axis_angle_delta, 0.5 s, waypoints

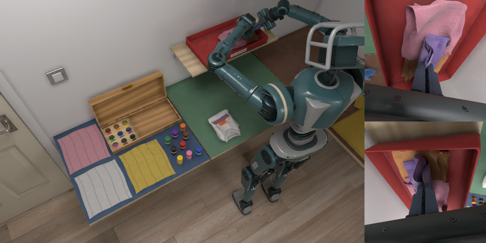R 614 -34 421, 38 40 -83, -87 -14 -47, 3. L 601 49 421, 47 -26 -84, 88 13 45, 4. Base. Camera -501 871 1570, 50 -21 -84, -37 -93 2

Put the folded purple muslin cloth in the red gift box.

right position: -1.1 -0.1 -2.3; rotation: -0.16 0.99 0.00 5.4; gripper: 0.6
left position: -1.1 -0.1 -2.3; rotation: -0.17 0.99 -0.01 5.3; gripper: 0.6
base: 0.0 0.0 0.0
